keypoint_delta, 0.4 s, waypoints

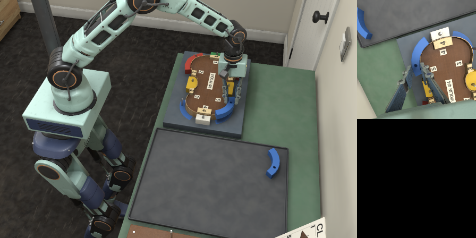R 200 1048 1036, 6 99 -9, -98 8 20, 24. Base. Camera 1150, 0 75 66, 100 0 0

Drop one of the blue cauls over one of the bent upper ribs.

R500509500489501502511500498 B500500500
